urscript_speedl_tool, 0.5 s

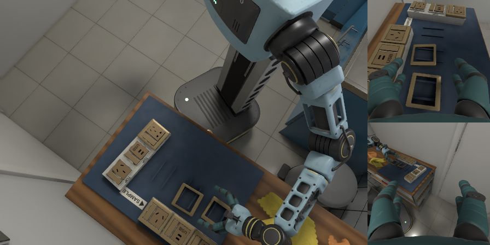R -240 578 605, -9 49 -87, -100 -5 7, 112, tips 19 -66 131, 19 66 131, -19 66 131, -19 -66 131. L 107 898 -26, -66 66 36, 48 0 88, 98, tips 19 57 131, 19 -57 131, -19 -58 131, -19 58 131. Base. Camera 987, 2 96 27, 100 -2 0

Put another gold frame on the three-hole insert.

speedl(in_tool([0.001, 0.000, 0.001, 0.00, 0.00, 0.00]), a=5) # right
rq_move(0) # right
set_thumb([0.000, 0.000, 0.000]) # right
set_index([0.000, 0.000, 0.000]) # right
set_middle([0.000, 0.000, 0.000]) # right
set_ring([0.000, 0.000, 0.000]) # right
speedl(in_tool([-0.031, -0.010, -0.018, -0.11, 0.13, 0.09]), a=5) # left
rq_move(30) # left
set_thumb([0.000, 0.000, 0.000]) # left
set_index([0.000, 0.000, 0.000]) # left
set_middle([0.000, 0.000, 0.000]) # left
set_ring([0.000, 0.000, 0.000]) # left
set_base([0.000, 0.000, 0.000])
